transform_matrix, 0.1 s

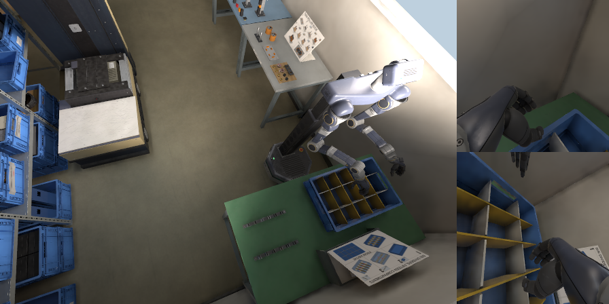R 521 -32 998, 33 -16 -93, 63 77 9, 39, tips 15 20 124, 21 74 125, 4 74 125, -12 75 121, -28 76 109. L 522 308 1025, 70 -9 -71, -22 -97 -9, 39, tips 15 -20 124, 21 -74 125, 4 -74 125, -12 -74 122, -28 -77 109. Base. Camera 470 -1108 2326, -34 20 -92, 33 94 8
right matrix: -0.703 0.631 0.329 0.521 0.617 0.771 -0.161 -0.032 -0.355 0.090 -0.930 0.998; gripper: 0.039; thumb: 0.015 0.020 0.124; index: 0.021 0.074 0.125; middle: 0.004 0.074 0.125; ring: -0.012 0.075 0.121; little: -0.028 0.076 0.109
left matrix: 0.684 -0.219 0.696 0.522 -0.216 -0.972 -0.095 0.308 0.697 -0.085 -0.712 1.025; gripper: 0.039; thumb: 0.015 -0.020 0.124; index: 0.021 -0.074 0.125; middle: 0.004 -0.074 0.125; ring: -0.012 -0.074 0.122; little: -0.028 -0.077 0.109
base: 0.000 0.000 0.000

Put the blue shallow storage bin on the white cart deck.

right matrix: -0.573 0.789 0.224 0.513 0.779 0.608 -0.151 -0.055 -0.255 0.088 -0.963 0.999; little: -0.028 0.077 0.109
left matrix: 0.726 -0.057 0.685 0.533 -0.058 -0.998 -0.022 0.299 0.685 -0.024 -0.728 1.003; thumb: 0.015 -0.019 0.124
